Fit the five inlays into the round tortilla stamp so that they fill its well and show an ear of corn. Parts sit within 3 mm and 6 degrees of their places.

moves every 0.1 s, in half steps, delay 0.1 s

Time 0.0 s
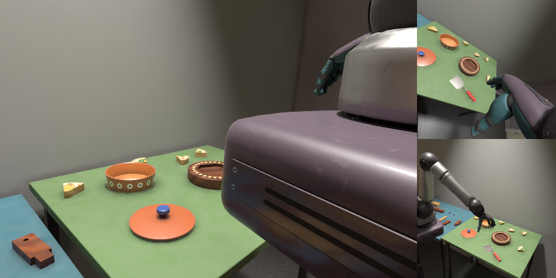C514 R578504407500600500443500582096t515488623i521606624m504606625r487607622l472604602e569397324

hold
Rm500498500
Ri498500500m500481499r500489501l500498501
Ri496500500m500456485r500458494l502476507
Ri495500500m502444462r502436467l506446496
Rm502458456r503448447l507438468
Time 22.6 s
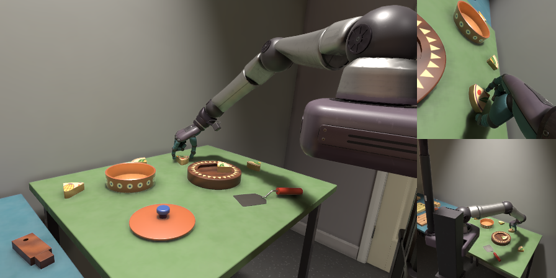C514 R478582507491598519408499461038t515510625i515583626m506543575r490540566l479539560e550481453

Rt500507499i500493499m500500498r500500499l500500499
Rt500503500i500495500m500500501r500500501l500500501
Rt500503500i500495500
Ri500497500m500500501
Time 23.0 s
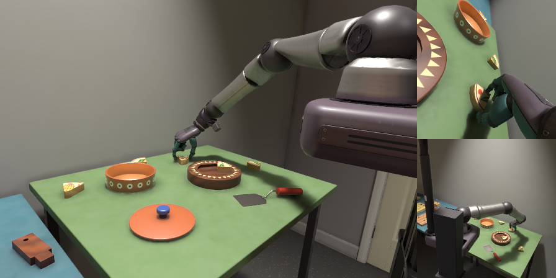C514 R478583507491598519408499461031t515515624i515578625m506543574r490540566l479539559e550482453

Rt501509499i501492499m500500498r500500498l500500498
Rt501514498i501487498m500500497r500500497l501500497
Rt501515498i501487498m500500497
Rt501516498i501485498m500500497r500500497l501501497
Rm500500497r500500497
Rm500500497l501500498
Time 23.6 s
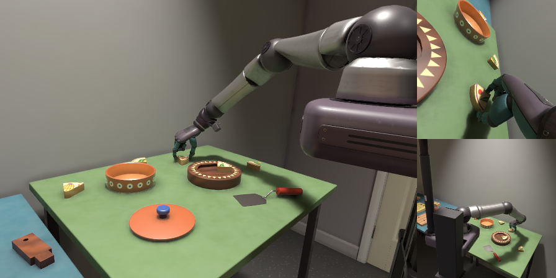C514 R478583507491598519408499461029t515516624i515577626m506544570r490540562l479540556e550482453

Ri502484497m500500497r500500497l500500498
hold
Rm500500497r500501497l500500498
hold
R500492497m500500497r500501498l500501498
R500484497
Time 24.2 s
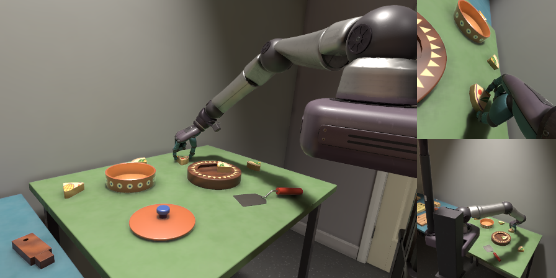C514 R478583507491598519408499461029t515516624i515576625m506544565r490541558l479540553e550482453

R501460496500502500500
R505436494500508500500m500501499r499501499l500501499
R507416488500522500500
R513414477500540500500e524378491
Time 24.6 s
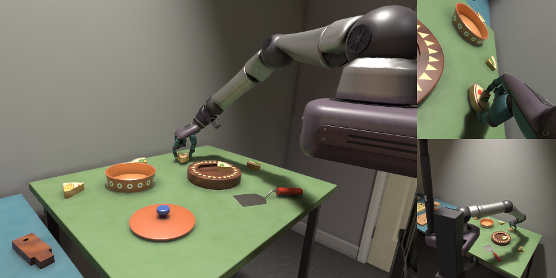C514 R478578507491598519407499462029t515516624i515576625m506544564r490541557l478541552e551477453

R517430465500560500500r500502499e528374483
R521452456500574500500e521384476
R525474451500584500500e512404474
R524488448500590500500
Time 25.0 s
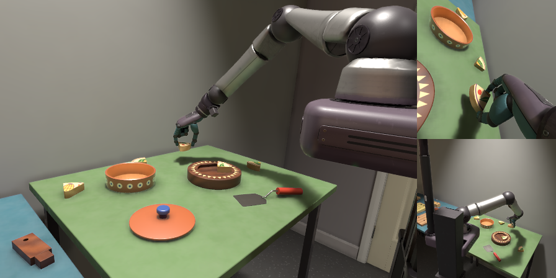C514 R480567503496598521401498490029t515516624i515576625m506545563r490543556l478542551e555457451

R527496448500592500500
R526498449500592500500
R527498451500592500500e460460470
R527498451501592498500e447468467
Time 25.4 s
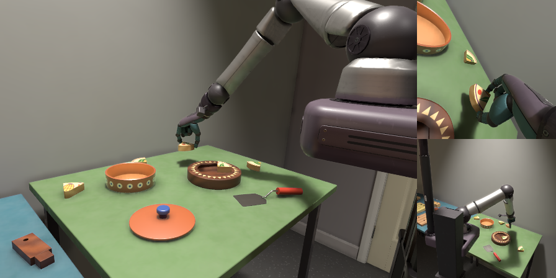C514 R484565495506598519408498539029t515516624i515576625m506545563r490543556l478542551e555446447

R527498451500592497500e441476468
R527498451500592497500
R529500452500592497500
R529500452500592497500
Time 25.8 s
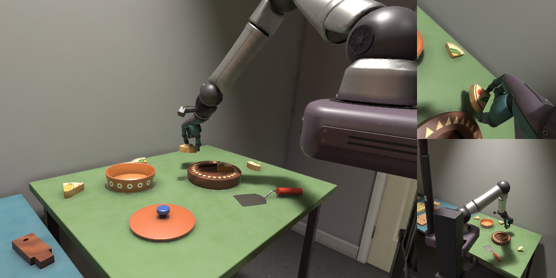C514 R488565487515598513440498580029t515516624i515576625m506545563r490543556l478542551e547441442

R528498453501592498500
R526498452501592498500e457516487
R526498452501592498500
R525500454498592499500
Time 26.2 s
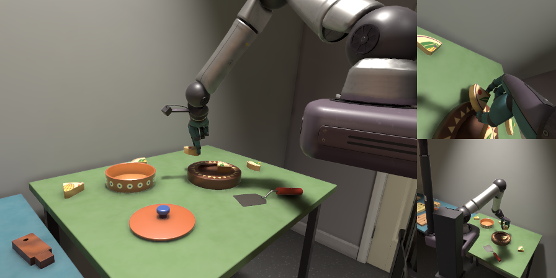C514 R493565479520598504487498599029t515516624i515576625m506545563r490543556l478542551e539441438

R525500454498592499500
R525500454498592499500
R525500454498590499500
R525500457498586499500
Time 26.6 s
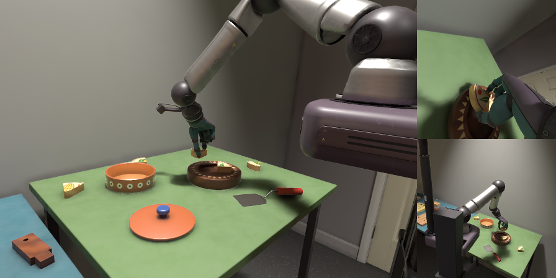C514 R498565471520598493538499592029t515516624i515576625m506545563r490543556l478542551e534445438

R522502464498574499500
R517506470498560499500
R512512481500538500500
R508516489500522500500
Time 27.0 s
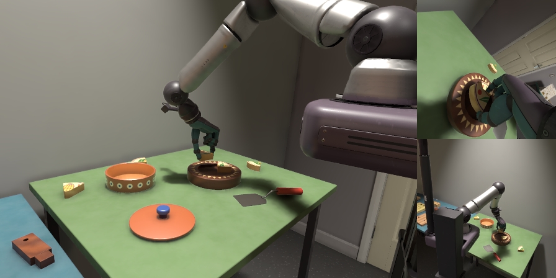C514 R501566464515598485574499567029t515516624i515576625m506545563r490543556l478542551e533449439

R505516494
hold
R500504500
hold
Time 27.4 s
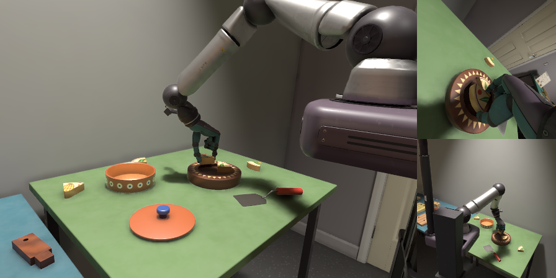C514 R502568463514598484580499560029t515516624i515576625m506545563r490543556l478542551e532452440

hold
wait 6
R504502498502502501500
R504504498503502502500
R505506496505504504500
